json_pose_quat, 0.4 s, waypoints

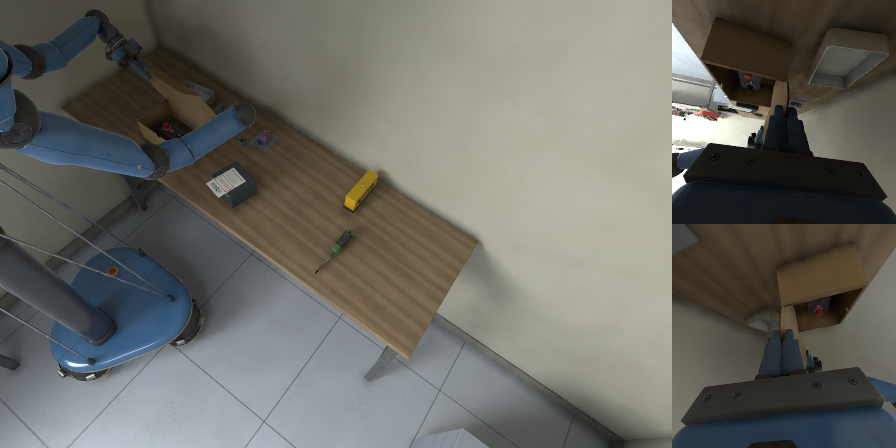R 628 -116 178, 11 73 -67, -99 14 -1, 6. L 626 226 179, 11 -74 -67, 99 13 1, 6. Base. Camera -37 -975 1251, 46 23 -86, 58 -81 10
{"right": {"position": [0.628, -0.116, 0.178], "rotation": [0.309, -0.600, 0.689, 0.264], "gripper": 0.006}, "left": {"position": [0.626, 0.226, 0.179], "rotation": [0.310, 0.604, 0.686, -0.264], "gripper": 0.006}, "base": [0.000, 0.000, 0.000]}

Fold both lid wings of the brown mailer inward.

{"right": {"position": [0.601, -0.104, 0.176], "rotation": [0.358, -0.440, 0.801, 0.192], "gripper": 0.000}, "left": {"position": [0.599, 0.214, 0.177], "rotation": [0.360, 0.440, 0.800, -0.190], "gripper": 0.000}}
